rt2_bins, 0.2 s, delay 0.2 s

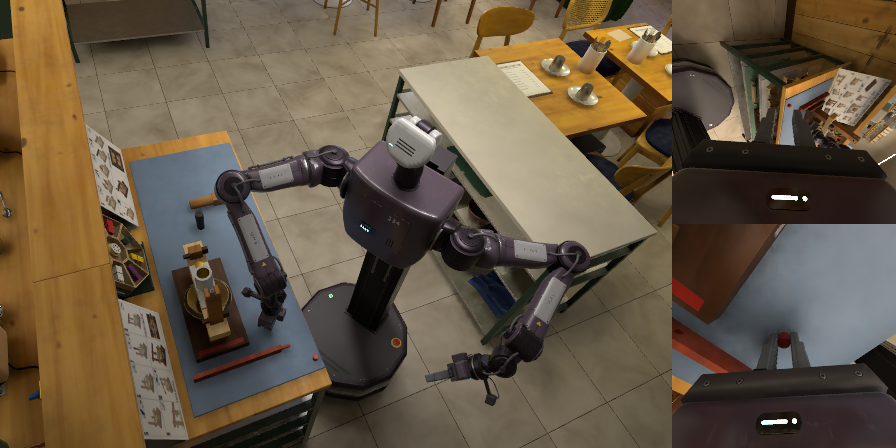R 408 -161 27, 0 -1 -100, -95 -31 0, 17. L 311 350 209, 42 -58 -69, 64 -35 68, 23. Base. Camera 949 263 1490, -55 -27 -79, -58 80 13

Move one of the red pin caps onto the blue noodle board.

0 128 128 128 128 127 128 255 128 128 128 128 128 128 201 128 128 128
